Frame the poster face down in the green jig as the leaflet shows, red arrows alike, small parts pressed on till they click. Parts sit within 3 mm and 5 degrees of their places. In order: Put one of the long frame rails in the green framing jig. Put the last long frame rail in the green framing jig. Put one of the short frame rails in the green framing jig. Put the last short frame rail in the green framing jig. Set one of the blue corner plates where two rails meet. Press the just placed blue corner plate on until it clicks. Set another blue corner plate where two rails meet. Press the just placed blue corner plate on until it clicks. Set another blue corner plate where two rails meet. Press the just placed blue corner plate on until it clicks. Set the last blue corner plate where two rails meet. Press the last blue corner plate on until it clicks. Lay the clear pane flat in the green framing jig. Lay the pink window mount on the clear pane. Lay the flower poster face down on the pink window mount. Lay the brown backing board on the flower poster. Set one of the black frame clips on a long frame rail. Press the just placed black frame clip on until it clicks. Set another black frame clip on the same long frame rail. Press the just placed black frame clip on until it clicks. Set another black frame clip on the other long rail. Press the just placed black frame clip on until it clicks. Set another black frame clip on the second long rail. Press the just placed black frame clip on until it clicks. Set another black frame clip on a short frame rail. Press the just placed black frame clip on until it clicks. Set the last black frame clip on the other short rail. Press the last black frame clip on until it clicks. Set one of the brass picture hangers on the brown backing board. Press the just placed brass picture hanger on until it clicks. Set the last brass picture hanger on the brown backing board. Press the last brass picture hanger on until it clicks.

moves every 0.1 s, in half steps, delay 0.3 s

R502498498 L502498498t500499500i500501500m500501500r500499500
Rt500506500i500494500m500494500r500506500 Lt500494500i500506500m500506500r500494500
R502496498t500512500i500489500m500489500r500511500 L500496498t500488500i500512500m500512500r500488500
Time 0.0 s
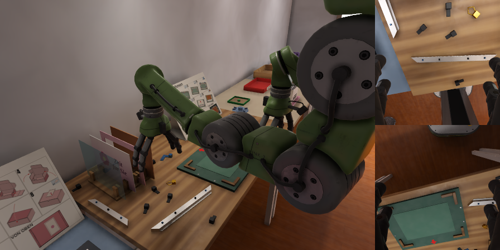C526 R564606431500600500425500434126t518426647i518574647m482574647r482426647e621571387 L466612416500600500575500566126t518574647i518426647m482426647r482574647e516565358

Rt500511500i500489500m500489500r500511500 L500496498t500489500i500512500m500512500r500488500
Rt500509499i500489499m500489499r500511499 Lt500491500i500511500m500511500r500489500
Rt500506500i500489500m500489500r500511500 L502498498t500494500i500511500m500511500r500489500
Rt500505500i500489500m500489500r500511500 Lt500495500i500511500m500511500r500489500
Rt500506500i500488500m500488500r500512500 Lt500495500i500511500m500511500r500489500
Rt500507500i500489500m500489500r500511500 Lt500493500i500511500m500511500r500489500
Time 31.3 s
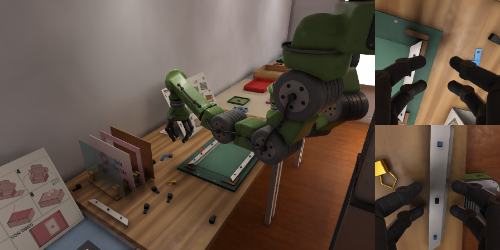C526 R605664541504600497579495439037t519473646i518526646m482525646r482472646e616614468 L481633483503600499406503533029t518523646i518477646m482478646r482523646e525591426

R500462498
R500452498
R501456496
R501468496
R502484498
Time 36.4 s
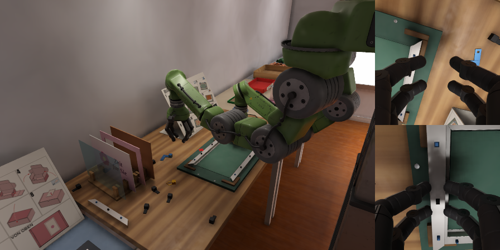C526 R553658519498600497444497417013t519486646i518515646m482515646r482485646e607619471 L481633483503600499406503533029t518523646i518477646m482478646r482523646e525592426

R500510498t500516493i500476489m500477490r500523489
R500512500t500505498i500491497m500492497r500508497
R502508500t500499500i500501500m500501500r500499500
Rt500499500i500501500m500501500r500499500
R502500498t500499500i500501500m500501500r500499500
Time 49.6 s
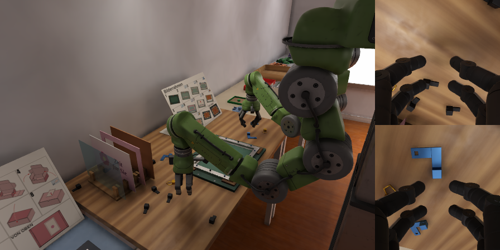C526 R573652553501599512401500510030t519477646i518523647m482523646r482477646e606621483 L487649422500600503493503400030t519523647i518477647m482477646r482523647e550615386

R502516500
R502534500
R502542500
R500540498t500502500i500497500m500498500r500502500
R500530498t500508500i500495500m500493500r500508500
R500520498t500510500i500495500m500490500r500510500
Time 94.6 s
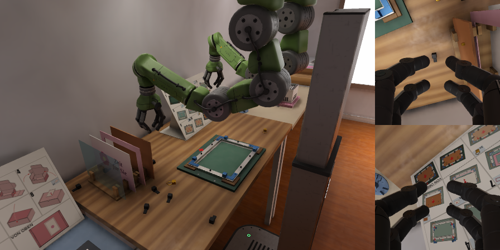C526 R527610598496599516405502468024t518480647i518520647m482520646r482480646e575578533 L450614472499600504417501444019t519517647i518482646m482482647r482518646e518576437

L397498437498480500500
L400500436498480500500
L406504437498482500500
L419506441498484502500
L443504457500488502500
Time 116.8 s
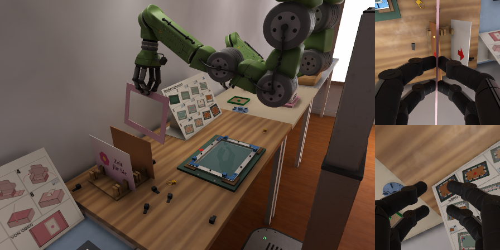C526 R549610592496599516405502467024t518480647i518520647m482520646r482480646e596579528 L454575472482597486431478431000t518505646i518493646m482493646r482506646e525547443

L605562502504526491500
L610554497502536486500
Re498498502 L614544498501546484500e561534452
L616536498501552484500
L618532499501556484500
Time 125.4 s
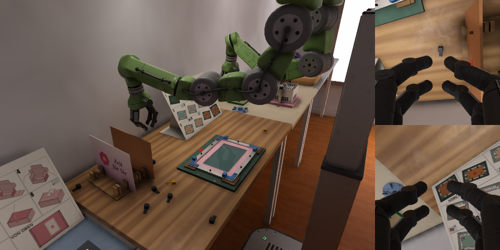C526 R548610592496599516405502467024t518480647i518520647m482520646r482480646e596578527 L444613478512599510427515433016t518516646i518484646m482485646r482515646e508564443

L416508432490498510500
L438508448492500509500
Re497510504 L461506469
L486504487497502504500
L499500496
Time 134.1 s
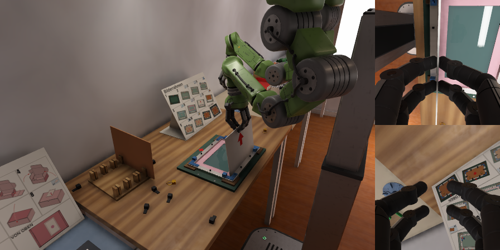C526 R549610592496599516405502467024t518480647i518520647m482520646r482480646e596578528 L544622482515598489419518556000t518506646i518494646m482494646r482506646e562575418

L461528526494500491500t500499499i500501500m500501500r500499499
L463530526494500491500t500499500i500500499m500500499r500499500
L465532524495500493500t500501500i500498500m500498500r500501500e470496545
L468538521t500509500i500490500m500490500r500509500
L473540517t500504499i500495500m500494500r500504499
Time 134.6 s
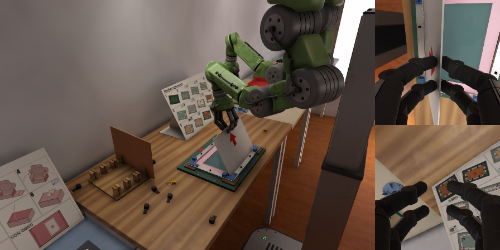C526 R549610592496599516405502467024t518480647i518520647m482520646r482480646e596578528 L533627490524595482422530555000t518509646i518492646m482492646r482509646e554573433

L475544516t500508499i500492500m500492500r500507499
L477544514t500503500i500497500m500497500r500503500
L482546511t500508501i500492501m500493501r500508501
L486546508t500504501i500496501m500496501r500505501
L491542506t500509500i500491500m500491500r500509500
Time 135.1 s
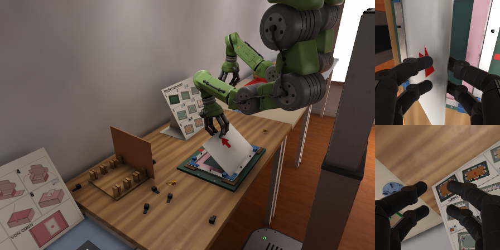C526 R549610592496599516405502467024t518480647i518520647m482520646r482480646e596578528 L525638496528594480423535554013t518515646i518486646m482485646r482514646e548575442

L493538503t500504500i500497500m500497500r500503500
L496532499t500509500i500493500m500493500r500507500
L498524500t500507500i500492500m500492500r500508500
L493520503t500507500r500507500
L491516506t500502500
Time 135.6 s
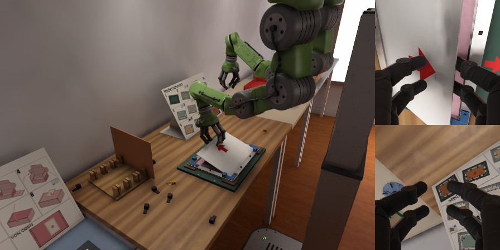C526 R548610593496599516405502467024t518480647i518520647m482520646r482480646e596578528 L521650498528594480423534554033t518526647i518477646m482477647r482523646e545581446

L489508504t500499500
L491500503
L491498503
L491496505
L493494505
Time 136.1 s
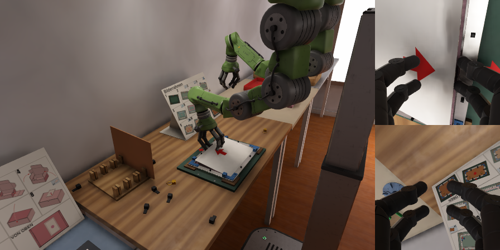C526 R549610592496599516405502467024t518480647i518520647m482520646r482480646e596578528 L519655500527594480423534554047t518532647i518469647m482469647r482531647e543582448

L493492505
L496492501
hold
hold
hold
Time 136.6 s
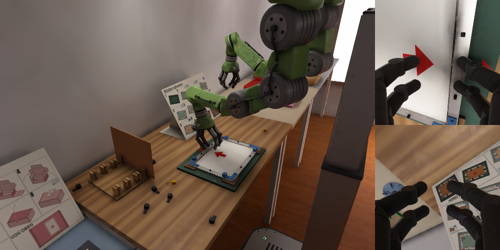C526 R549610592496599516405502467024t518480647i518520647m482520646r482480646e596578528 L516654501527594480423534554046t518531647i518469647m482469647r482531647e541581450

hold
hold
hold
L498500498
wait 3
L499486496500498500500
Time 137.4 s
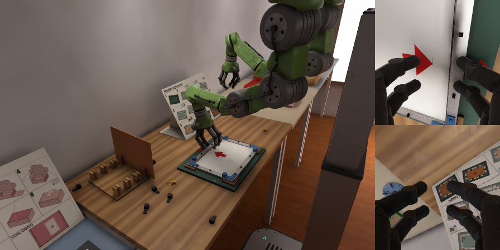C526 R549610593496599516405502467024t518480647i518520647m482520646r482480646e596578528 L516654501527594480423534554046t518531647i518469647m482469647r482531647e541581450

L493472495502496500500
L473456489502486502500
L453444481501476504500t500497500i500503500m500503500r500497500
L429440475503466507500t500491500i500508500m500509500r500492500
L414442469505458509500t500488500i500512500m500512500r500488500
L408444468502452511500t500494500i500505500m500505500r500495500
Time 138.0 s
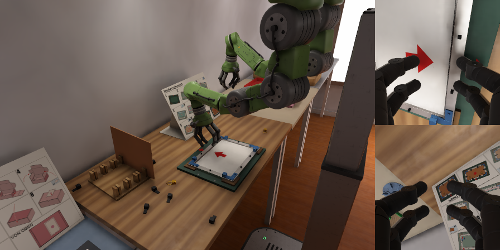C526 R549610593496599516405502467024t518480647i518520647m482520646r482480646e596578528 L513649501527595482420533550046t518531647i518469647m482469647r482531647e541579449

L404446467502452511500t500495498i500508498m500508498r500492498
L402446468502452511500t500498500i500502500m500502500r500498500
L404452467500452512500t500497499i500503499m500504499r500497499
L404454467498450512500t500492498i500510497m500511497r500489497
L402456467498450512500t500499501i500501501m500501501r500499501
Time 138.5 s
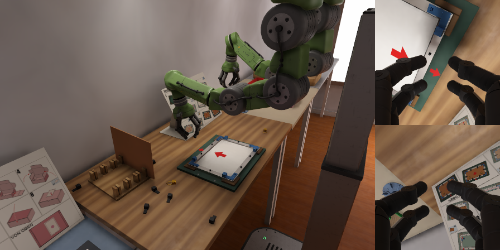C526 R548610592496599516405502467024t518480647i518520647m482520646r482480646e596578528 L490633493524597496404524515026t518521646i518478646m482479646r482521646e533575445

L400460466496450511500t500499500i500503500m500503500r500497500
L400464468496450511500t500493498i500510497m500510497r500490497
L400468468496448513500t500501501i500498501m500498501r500502501
L398470466494448513500t500503501
L402474468492450511500
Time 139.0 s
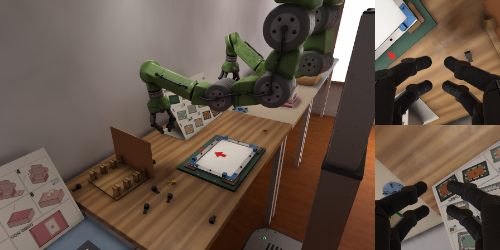C526 R548610592496599516405502467024t518480647i518520647m482520646r482480646e596578527 L462621485514599504406514469016t518516646i518484646m482485646r482515646e520570444

L410478472492454509500m500496501
L433486478495464507500
L456490486497476508500
L483494495
L498496498
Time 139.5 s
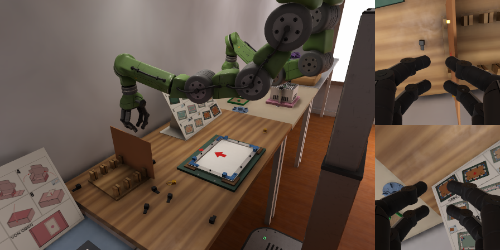C526 R548610592496599516405502467024t518480647i518520647m482520646r482480646e596578527 L435614476503600501430503429019t518517646i518483647m482484647r482517647e503562445

hold
hold
L504500501500500500500
hold
L502506500
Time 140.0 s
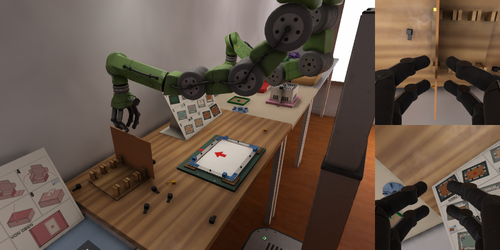C526 R548610592496599516405502467024t518480647i518520647m482520646r482480646e596578527 L428613474500600500438500421019t518518646i518482647m482483647r482517647e499560445

L502522500498500502500
L504532503
L502532502
L502528500500500502500t500496500i500505500m500506500r500495500
L502522498
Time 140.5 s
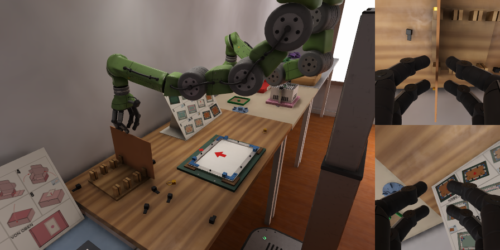C526 R548610592496599516405502467024t518480647i518520647m482520646r482480646e596578527 L428615475500600499438500421019t518518646i518482647m482483647r482517647e500561446

L504514499t500496500i500505500r500495500
L502504498t500496500i500505500m500506500r500495500
L502502498t500496500i500505500m500506500r500495500
Lt500496500i500505500m500506500r500495500
Lt500496501i500505500m500505500r500494500
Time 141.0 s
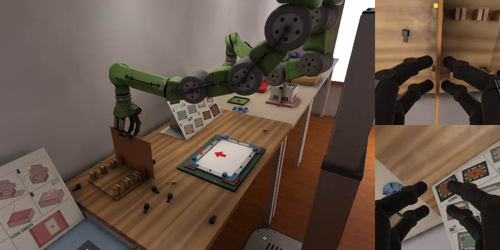C526 R548610592496599516405502467024t518480647i518520647m482520646r482480646e596578527 L428623475499600499438498421011t518514646i518487647m482488647r482513647e500564446

Lt500496500i500505500m500501499r500499499
Lt500497499i500505498m500507497r500494497
Lt500491495i500514492m500517491r500484492
Lt500486492i500522487m500525486r500476487
L502492498t500484491i500523486m500526485r500474486
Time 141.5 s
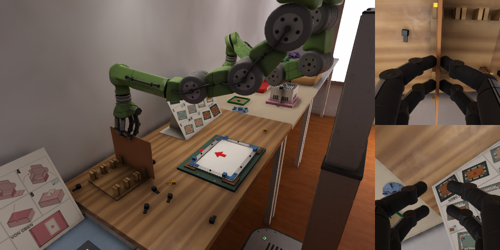C526 R548610592496599516405502467024t518480647i518520647m482520646r482480646e596578527 L428623475499600499438498421001t518509647i518492647m482492648r482509648e500564446

L502482498i500522487m500525486r500475486
L502468498
Re498502502 L504452499e496474501
L511442498500502500500
L518442499500506500500
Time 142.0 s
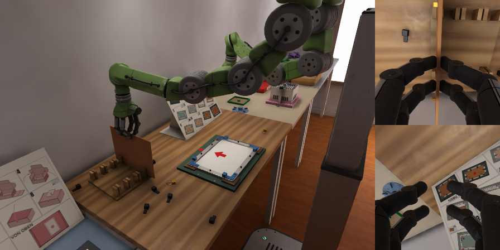C526 R548610592496599516405502467024t518480647i518520647m482520646r482480646e596578527 L428622475499600499438498421000t518508646i518494646m482494646r482508646e500564446

L541452499500514500500
L571460500500526500500
L599470501502534498500
L615478502502540498500
L623484503500544498500
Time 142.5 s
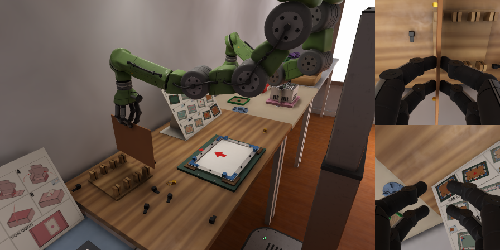C526 R548610592496599516405502467024t518480647i518520647m482520646r482480646e596578527 L432609475498600499434498425000t518508646i518494646m482494646r482508646e503560445

L625488504500546498500
L624492502501546496500
L624496502501546496500
L621498503501544496500
L624502502501544496500
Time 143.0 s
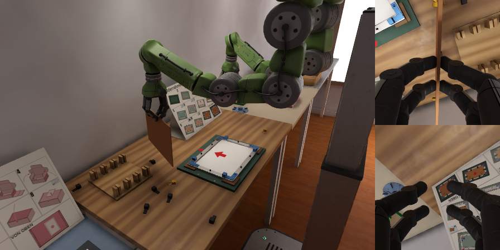C526 R549610592496599516405502468024t518480647i518520647m482520646r482480646e596578528 L462603476498600501411499454000t518508646i518494646m482494646r482508646e527565439

L624504502501546496500e574512460
L624506502501546496500
L622510501501544496500
Re500498502 L621512503501544496500e551514452
L624516502501546496500
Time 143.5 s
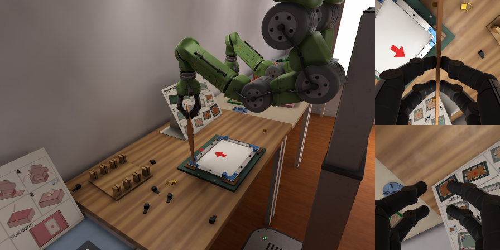C526 R548610592496599516405502467024t518480647i518520647m482520646r482480646e596578528 L495603477500600503400500495000t518508646i518494646m482494646r482508646e551567429

L624518502501546496500
L618522500501542496500
L606526500501538496500
L581524500501530496500
L551520499499520496500
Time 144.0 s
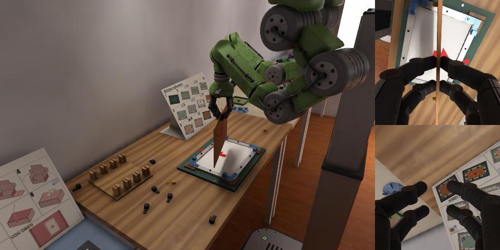C526 R549610592496599516405502467024t518480647i518520647m482520646r482480646e596578528 L528606479502600503407501536000t518508646i518494646m482494646r482508646e564572415

L527514499499510496500
L513506498500504498500
hold
hold
hold
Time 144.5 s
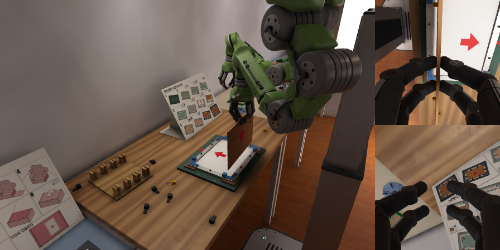C526 R548610592496599516405502467024t518480647i518520647m482520646r482480646e596578528 L546612479505600502418503557000t518508646i518494646m482494646r482508646e564576408

L494514501499500496500
L487530504497500491500
L489528506497500491500
L493520505497500493500
L500510500
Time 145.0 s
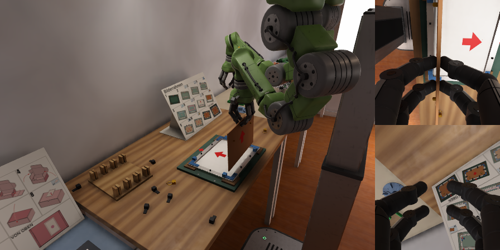C526 R549610592496599516405502467024t518480647i518520647m482520646r482480646e596578528 L546614479507600502418505557000t518508646i518494646m482494646r482508646e565577409

L505504495498500498500
L508500491
L508500487
L504500487498500500500
L500500490
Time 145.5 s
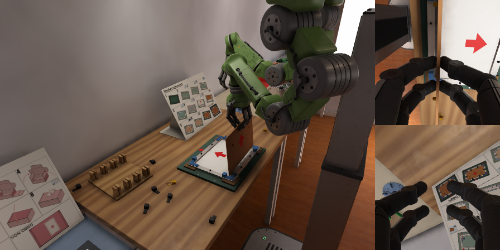C526 R548610592496599516405502467024t518480647i518520647m482520646r482480646e596578528 L545618480512599499418510557000t518508646i518494646m482494646r482508646e564578412

L498502498496500499500
L499506506492500499500
L500508512490500498500
L497510518490502498500
L484510522492502497500e487486536
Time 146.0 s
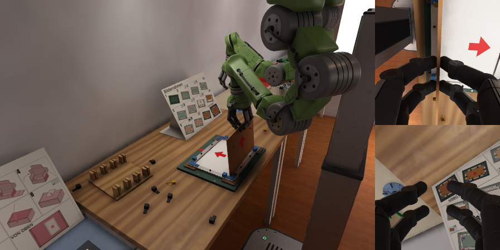C526 R548610592496599516405502467024t518480647i518520647m482520646r482480646e596578528 L545619478513599497418512557000t518508646i518494646m482494646r482508646e565578411

Re500498500 L471510525495500493500t500488494i500517492m500519491r500481491e484480542
L465514526495498491500t500496498i500506497m500507497r500493497
L461518528494500491500t500501500i500499500m500499500r500501500
L461524528494500491500t500501500
L461528526494500491500t500499500
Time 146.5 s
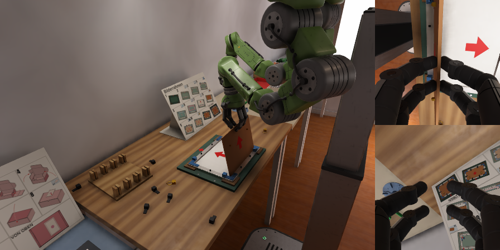C526 R548610592496599516405502467024t518480647i518520647m482520646r482480646e596578528 L541622484517598489420521556000t518508646i518494646m482494647r482508646e561574420

Re500502500 L463530524495500491500t500500499i500499500m500499500r500500499e469496547
L466532522497500493500t500501499i500498500m500498500r500501499e470498541
L470538519498500498500t500509499i500490500m500489499r500508499e476508534
L473542517t500505500i500494500m500493500r500504500
L475544516t500508501i500491501m500491500r500509500
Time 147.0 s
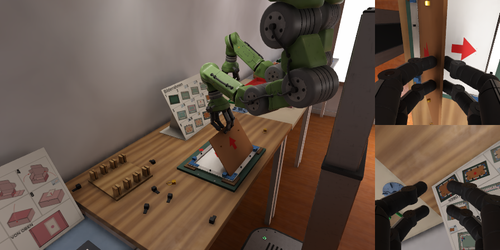C526 R548610593496599516405502467024t518480647i518520647m482520646r482480646e596578528 L530629492527595483422532554003t518511646i518491646m482491647r482511647e553572435

L477544514t500504501r500507500
L482546511t500509500i500491500m500492500r500510499
L486546508t500505500i500496500m500497500r500503500
L491542505t500509500i500493500m500493500r500505501
L493538503t500506500m500496500r500502501
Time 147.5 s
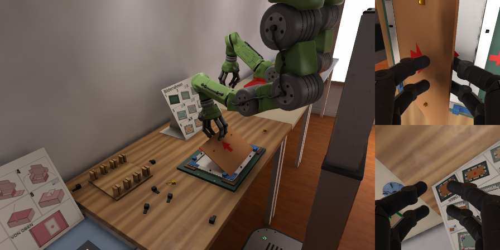C526 R549610592496599516405502467024t518480647i518520647m482520646r482480646e596579528 L523641497528594481423533554023t518521647i518482647m482481647r482521646e547576443

L498532502t500511499i500491500m500491500r500507500
L498526500t500506500r500506500
L496518501t500501500r500506499
L491512505t500496500i500498500
L491506506t500496500
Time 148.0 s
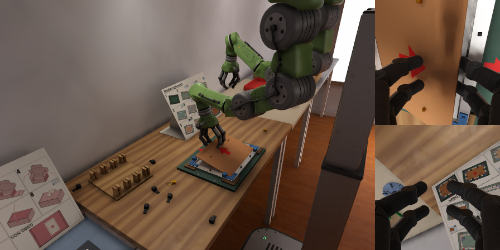C526 R549610592496599516405502467024t518480647i518520647m482520646r482480646e596579528 L521652498528594482423533554046t518534646i518472647m482472647r482529647e545581445

L491502505
L498500498t500495499i500508498m500508498r500493499
L505500495t500499500i500499500m500501500r500498500
L503500496i500499500m500499500
L498500500t500502501
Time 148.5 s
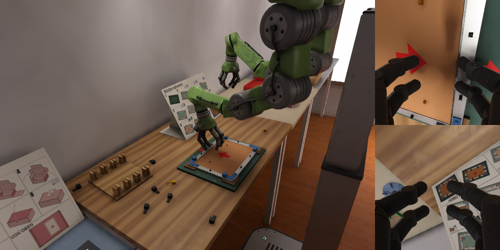C526 R548610593496599516405502467024t518480647i518520647m482520646r482480646e596579528 L518655500527594482422533554046t518531646i518469647m482469647r482533646e543582447

L493500503
L491498505
L491496505
L493494503
L496494501
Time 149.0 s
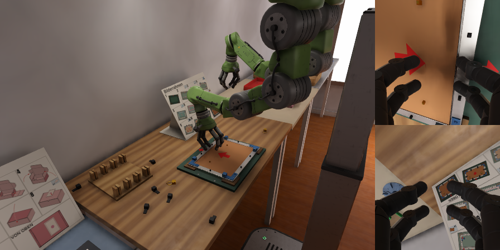C526 R549610592496599516405502467024t518480647i518520647m482520646r482480646e596579528 L518655500527595482422533554046t518531647i518469646m482469646r482531646e543582448

hold
hold
L499488496500498500500
L492476490502494500500
L472466473504482503500
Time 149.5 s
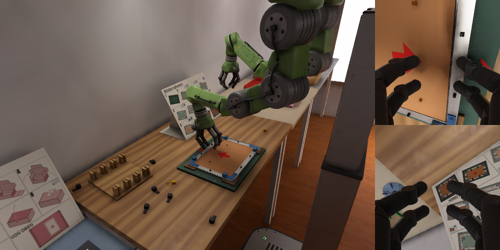C526 R549610592496599516405502467024t518480647i518520647m482520646r482480646e596579528 L516654501527595482422533554046t518531647i518469646m482469646r482531646e542581449

L453464453505470505500t500497499i500502500m500502500r500498500
L434468436507458507500t500494499i500504500m500504500r500496500
L420476423506450509500
L415484418506446511500t500496500i500504500m500504500r500496500
L415490418506444513500t500497500i500504500m500504500r500496500
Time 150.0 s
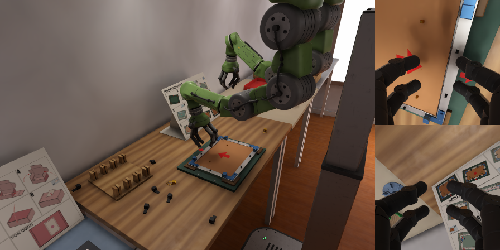C526 R549610593496599516405501467024t518480647i518520647m482520646r482480646e596579528 L509647495527596490413529541044t518530647i518470646m482470646r482530646e542580444

L415496418504444513500i500504500m500504500
L415500418502444514500t500497499i500505499m500505499r500495499
L415504420502444514500t500499500i500501500m500501500r500499500
L415510420500444514500t500497499i500505499m500505499r500495499
L414516422497444516500t500491498i500514496m500514496r500487497
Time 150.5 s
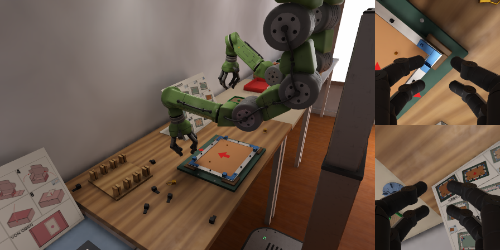C526 R548610592496599516405502467024t518480647i518520647m482520646r482480646e596579528 L485644473517598508402517493032t518524646i518476646m482476646r482524646e543583432

L416520422495446515500t500499500i500502500m500502500r500498500
L421522427496450513500t500503502i500496502m500496502r500504502
L432524437496454511500t500506502
L453522457496468509500
L474518477497482506500i500498500m500498500
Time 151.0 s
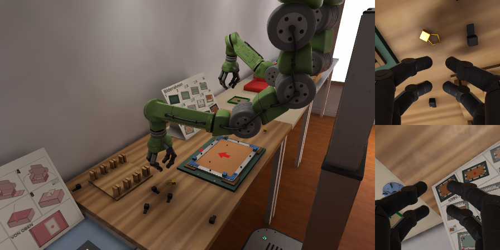C526 R548610592496599516405502467024t518480647i518520647m482520646r482480646e596579528 L461648452499599511417505444018t518518645i518484644m482484644r482516645e538586427

L490510490499492504500
hold
hold
hold
hold
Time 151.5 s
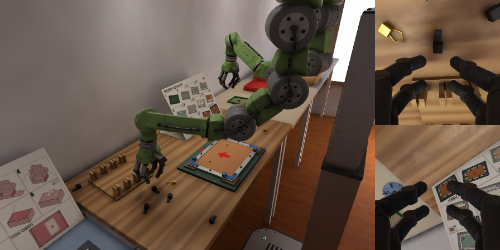C526 R548610592496599516405502467024t518480647i518520647m482520646r482480646e596579528 L452652443492599509431501428030t518523647i518478647m482477647r482523647e533588425

hold
L502498500
hold
L502498500
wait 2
L500518500
L500536500500498500500
L502540498
